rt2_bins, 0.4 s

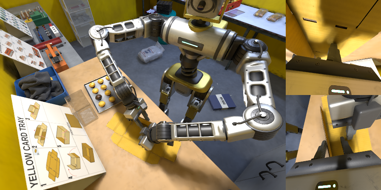R 428 -25 59, 0 50 -86, 98 15 9, 45. L 490 -1 18, 10 -51 -86, 99 14 3, 0. Base. Camera 669 180 689, -47 -40 -79, -60 80 -4

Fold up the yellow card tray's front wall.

0 147 120 122 128 128 128 152 128 128 128 128 128 128 255 128 128 128
